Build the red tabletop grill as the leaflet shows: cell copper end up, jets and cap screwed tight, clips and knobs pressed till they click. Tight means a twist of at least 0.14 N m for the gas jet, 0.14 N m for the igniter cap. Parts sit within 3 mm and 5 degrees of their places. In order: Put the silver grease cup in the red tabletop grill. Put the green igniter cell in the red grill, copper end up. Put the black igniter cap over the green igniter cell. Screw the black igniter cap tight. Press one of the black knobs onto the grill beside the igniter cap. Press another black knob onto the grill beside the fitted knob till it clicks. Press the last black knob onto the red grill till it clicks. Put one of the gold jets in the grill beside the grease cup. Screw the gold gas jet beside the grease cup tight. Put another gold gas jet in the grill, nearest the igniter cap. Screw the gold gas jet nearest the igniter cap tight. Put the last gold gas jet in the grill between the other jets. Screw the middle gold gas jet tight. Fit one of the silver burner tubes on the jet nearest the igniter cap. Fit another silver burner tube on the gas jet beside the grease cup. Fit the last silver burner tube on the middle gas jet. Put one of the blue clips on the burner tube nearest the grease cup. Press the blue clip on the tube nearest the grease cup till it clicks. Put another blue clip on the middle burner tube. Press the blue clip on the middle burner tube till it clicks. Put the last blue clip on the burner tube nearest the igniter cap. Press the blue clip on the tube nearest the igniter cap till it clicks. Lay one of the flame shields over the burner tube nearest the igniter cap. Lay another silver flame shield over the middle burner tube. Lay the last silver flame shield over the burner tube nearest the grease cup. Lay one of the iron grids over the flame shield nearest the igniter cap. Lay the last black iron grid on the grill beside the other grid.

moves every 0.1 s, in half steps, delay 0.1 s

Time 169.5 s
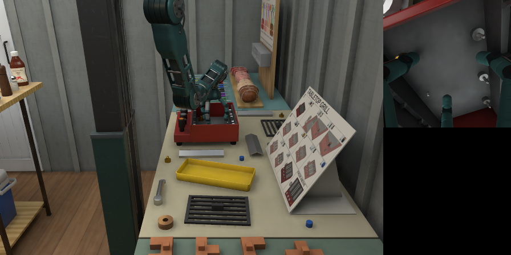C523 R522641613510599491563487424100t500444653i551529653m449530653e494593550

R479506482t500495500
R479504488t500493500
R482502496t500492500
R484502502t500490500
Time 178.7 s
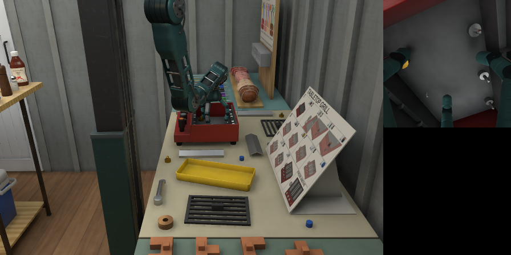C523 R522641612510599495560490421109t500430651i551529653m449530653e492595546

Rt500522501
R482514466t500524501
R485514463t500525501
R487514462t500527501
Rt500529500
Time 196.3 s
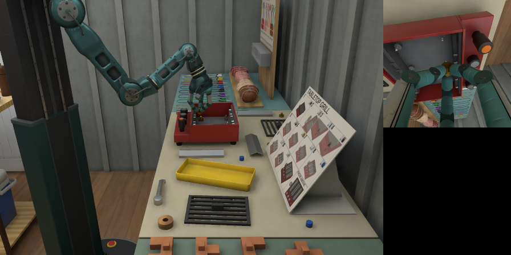C523 R507615579494596528419479555008t500489653i512507654m490506654e441587550

R506518514467442496500
R504524513467444496500
R503534508470452496500
R501546504477462498500
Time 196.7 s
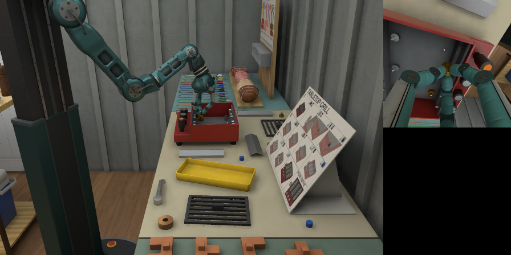C523 R508620581490599498402490518008t500489653i512507654m490506654e442585556

R499562501487478499500
R497570500
R499562499
R500546500501500499500
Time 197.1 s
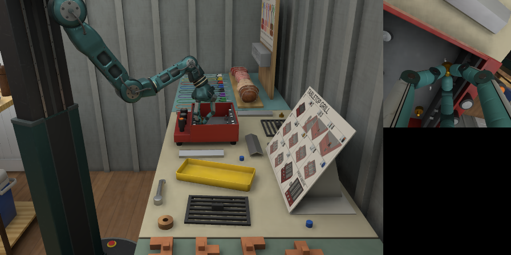C523 R508632581491599491401491508008t500489653i512507654m490506654e439586556

R500524500
hold
R500500500
hold
R500502500
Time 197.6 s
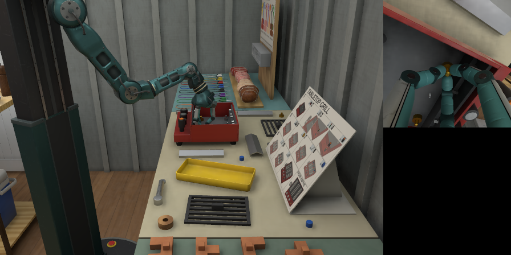C523 R508637581491599491401492508008t500489653i512507654m490506654e438587555

R501508501500500503500
R501516501499500507500
R501516501
R501514501500500503500
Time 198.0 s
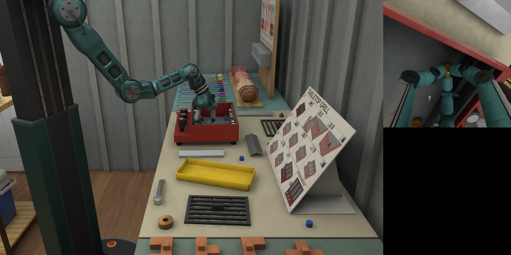C523 R508639581488599491401489508008t500489653i512507654m490506654e440586556

R500510500
R500508500
hold
hold
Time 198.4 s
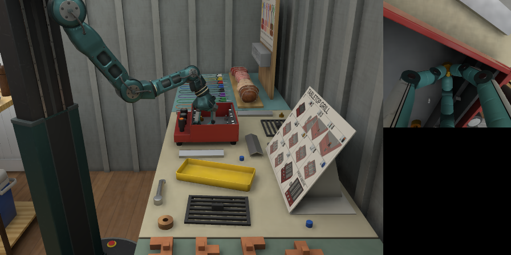C523 R508640581488599491401488508008t500489652i512507654m490506654e440586556

Rt500527482i465480471m532481471
Rt500515491i478487485m520489485
Rt500500498i495497496m503498496
Rt500495500i502501499m497502499
Rt500494500m496502499
Rt500494502i502501499m496502500
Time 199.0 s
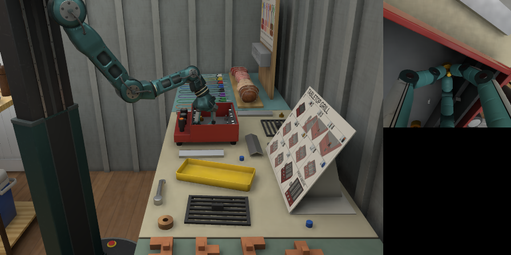C523 R507641581487599491401488508010t500489651i513507653m489506652e440586556

R500494500t500497501m498501500
R500480500t500500501i500500499
R500470500t500501500
R499466499i499500500
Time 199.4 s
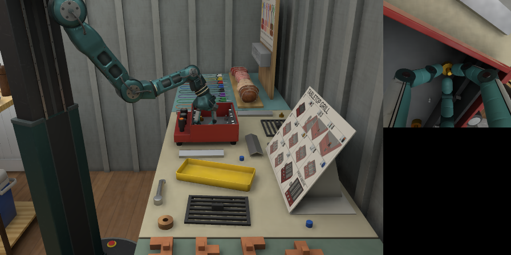C523 R508638581488599491401488508017t500483653i514508652m486508652e440586556

R499474499
R500486500
hold
hold
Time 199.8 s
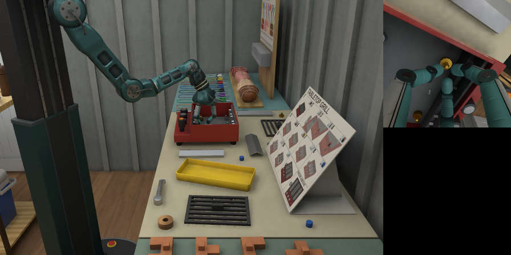C523 R508634581488599491401488508016t500484653i514508652m486508652e440586556

hold
R514502503503516494500t500494499i505503500m495503500
R530504507505532489500t500489499i510506500m490506500
R544504509508546483500t500484500i514508500m486508500
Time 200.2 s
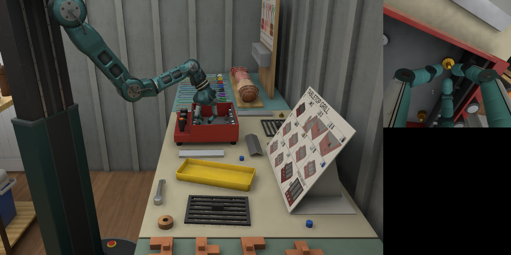C523 R510634582490599493402491515021t500481652i516509652m484509652e441585556

R548504510508552480500t500483500i516509500m485509500
R550504512508554480500t500482500i516509500m484509500
R547506512508552480500t500482500i516509500m484509500
R541504509507548481500t500482500i516509500m483510500
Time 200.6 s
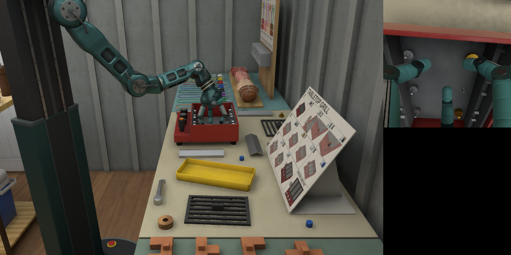C523 R520635584502600501413501550063t500459652i534520652m466520652e445581559

R534504508505540486500t500484500i515509500m485509500
R527502507505530489500t500490500
R520502505504522493500
R511500503501512496500
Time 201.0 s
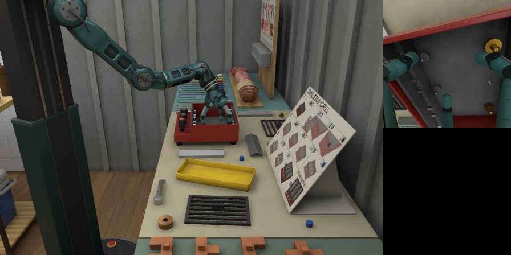C523 R527636586512599503430506571100t500442652i550529652m450529652e450577563

hold
hold
R479514510
R464528518500502500500
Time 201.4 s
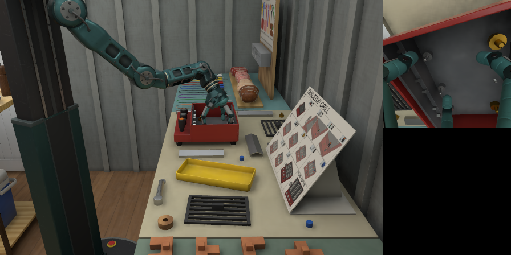C523 R528636586514599503432507573102t500441652i551529652m449529652e451575564

R469530503
R487518485
R500508477
R505508474
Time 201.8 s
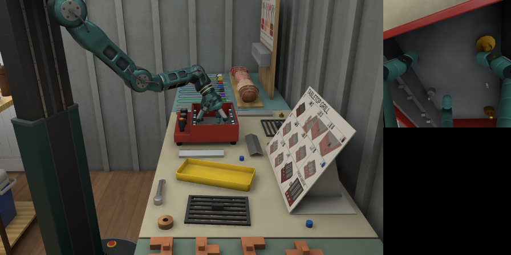C523 R523640588514599504433506574100t500441652i549528652m449530652e447578564

R507508473
R504506473i506504500
R497506472i507504500
R495506473i509505500
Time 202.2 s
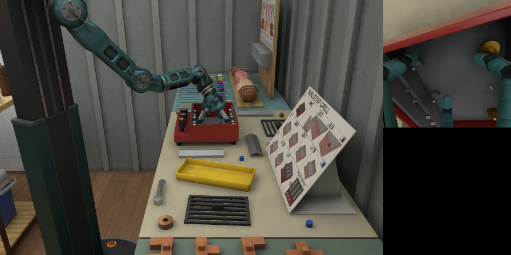C523 R524640585514599504434506575097t500441652i545526652m449530652e448579562

R507500479i510506500
R520490491i513507500
R521480512i511507499
R510480532i503502500
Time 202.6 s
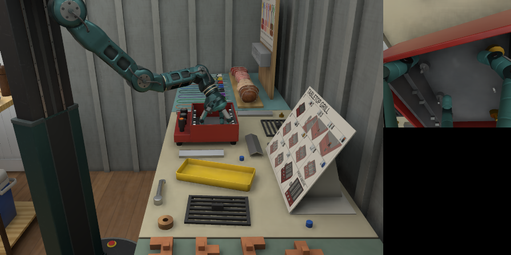C523 R527639583513599503433507574104t500442652i554531653m449530652e450578562

R486500534i497498500
R468520522i495497500
R470524499
R487516482
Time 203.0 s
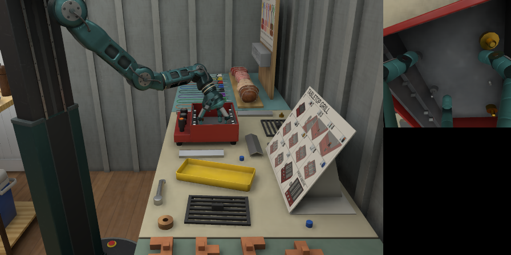C523 R523640588513599503433507574103t500441652i553530652m449530652e449577565

R501508476
R505506474
R505506474
R501506476i506504500
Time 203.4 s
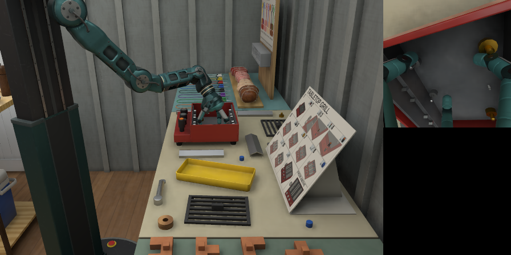C523 R524641586514599504434506575098t500441652i546527652m449530652e448579563

R497506472i507504500
R498504470497496500500i508505500
R509498473i510506500
R522490485i512507500
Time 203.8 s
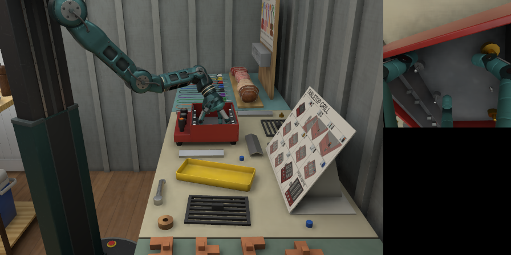C523 R525640583513599503434507575098t500442652i547527653m449530652e448579562

R520480514i511506499
R509480534i502501499
R487500537i497498500
R469520520i495497500
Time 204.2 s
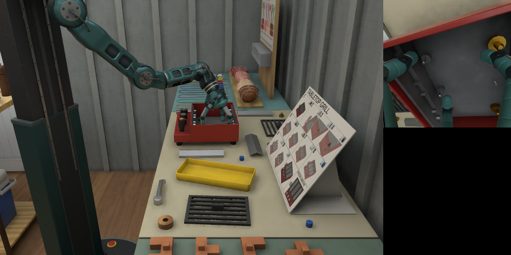C523 R527637587514599503433507574105t500441652i556532652m449530652e451575564

R472524498
R485516480
R500508477
R504508476
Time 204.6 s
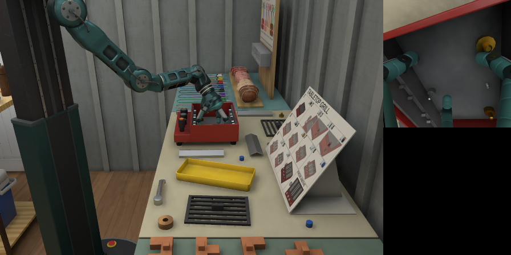C523 R523640587514599504433507574098t500441652i547527652m449530652e447579563

R505508474i505503500
R502506474i507504500
R500506472i507504500
R499504469i508505500
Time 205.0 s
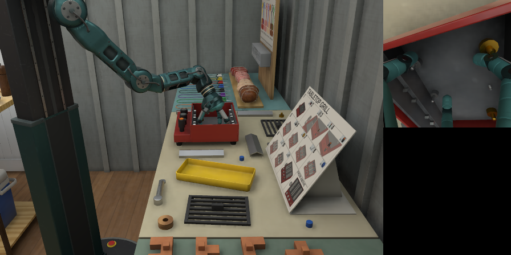C523 R524641586514599504434506575098t500441652i546527652m449530652e448579563

R511496472i510506500
R521488481i512507500
R520480508i511506500
R512478522i501501500
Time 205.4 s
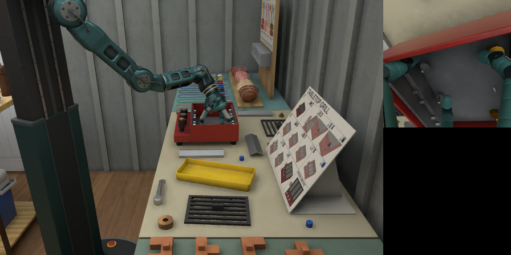C523 R527639583513599503433507574103t500443653i555532653m449530652e449578562

R505484524i496498500
Ri495497500
hold
R500500500i498499500
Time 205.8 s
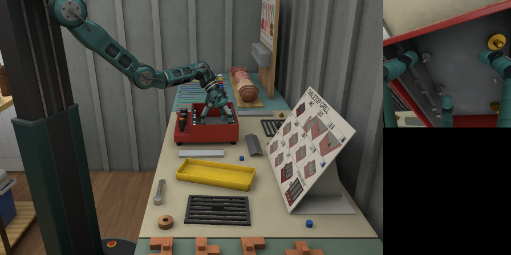C523 R528636586514599503433507574102t500441652i552530653m449530652e451575564

R500500500
R497502503
R482514510
R468526516500498500500
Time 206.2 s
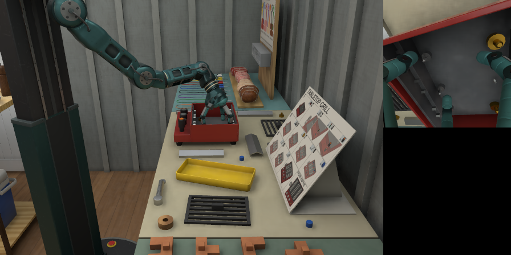C523 R527637586514599503433507574102t500441652i551530653m449530652e451575564

R473526502
R488516483
R500508477
R504508476
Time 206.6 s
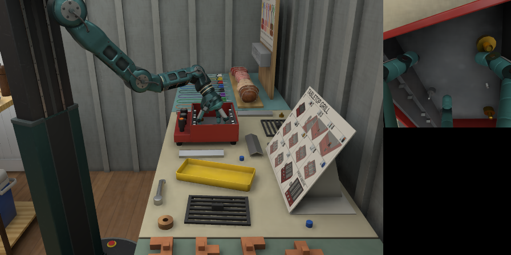C523 R523640587514599504433507574098t500441652i547527652m449530652e447579563

R505508474i505503500
R502506474i507504500
R498506473i508505500
R495504473i509505499
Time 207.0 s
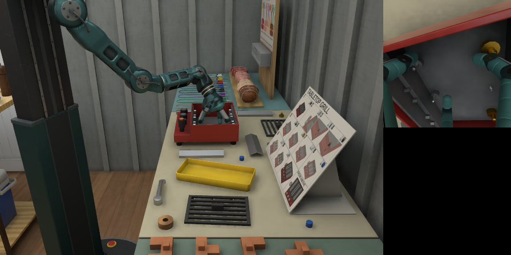C523 R524640585514599504433507574098t500441652i546526653m449530652e448579562

R507498479i511506499
R520488494i512507499
R521480515i511506499
R512480534i502501500
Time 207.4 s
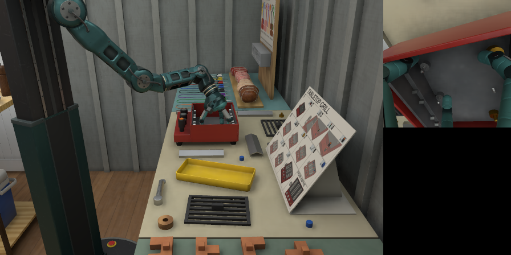C523 R527639583513599503432507573104t500442652i555532652m449530652e449578562

R486500534i496498500
R468520519
R470524496i496498500
R485516480
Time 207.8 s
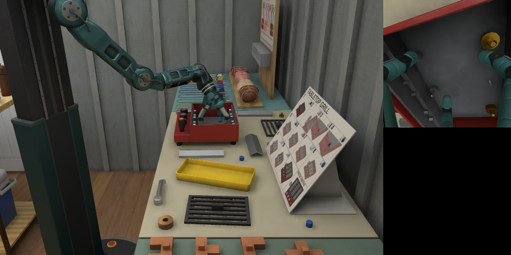C523 R524640588514599503432507573103t500441652i553531652m449530652e449577565

R498510476
R505510474i501500501
R507510473i504502501
R504508476i506504501
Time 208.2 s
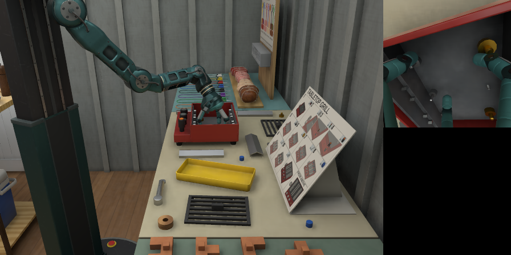C523 R524640586514599504433506574098t500441652i546527652m449530652e448579563

R497508475i507504500
R495506476i509505500
R507498484i511506500
R521488495i512507500
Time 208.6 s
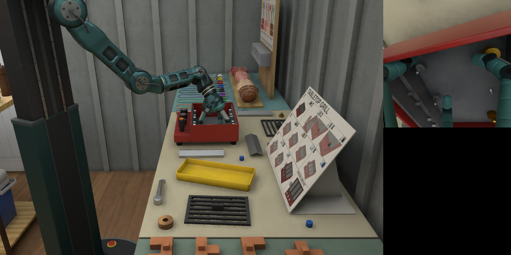C523 R525640583514599503433507574097t500442653i546526653m449530652e448579561

R523480514i511506499
R512480534i503502499
R485498536i497498499
R466520520i495497500
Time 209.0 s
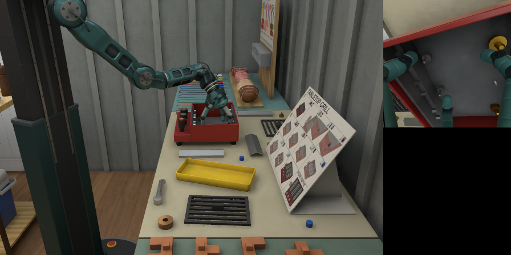C523 R527637587514599503432507573105t500441652i555532652m449530652e450576565

R470524496
R487516479
R501510476
R507510473i501500500
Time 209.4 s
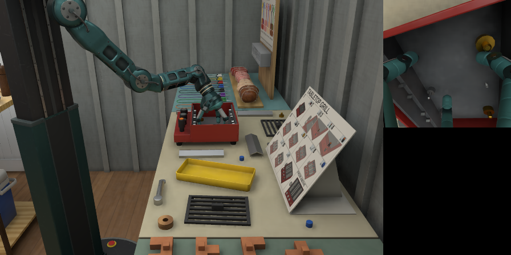C523 R523640587514599504433507574099t500441652i548528652m449530652e447579563

R507508473
R502506475i506504500
R497504472i507504500
R495504473i508505500
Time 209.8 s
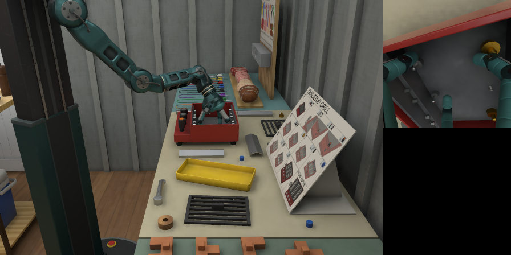C523 R524640584514599504433507574097t500441652i545526653m449530652e448579562

R507498481i510506500
R520488494i512507499
R521480510i510506499
R515478522t500498500i503501499
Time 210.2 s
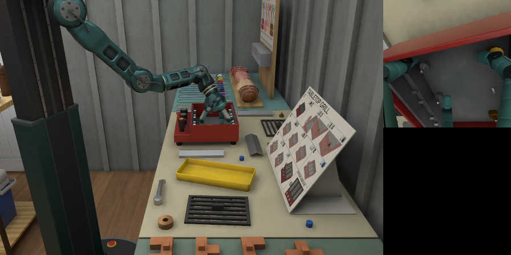C523 R527639583513599503432507573103t500442652i554531652m449530652e449578562

R505484521i497498500
Ri495497500
hold
hold
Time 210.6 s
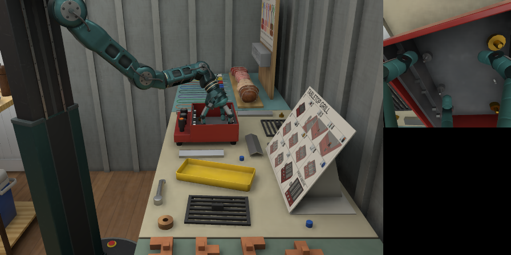C523 R528636586514599503432507573103t500441653i552530652m449530652e451576564

R483514512
R468528519
R472528506
R487516485
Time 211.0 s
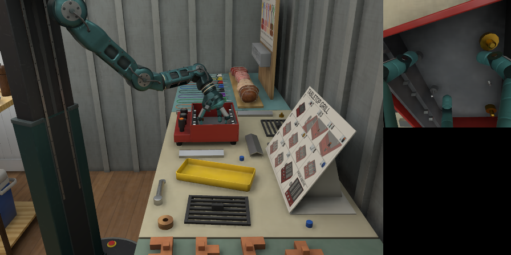C523 R523640588514599503432507573102t500441653i551529652m449530652e448578564

R500508477
R504508476i502501501
R505508477
R502508477i507504501
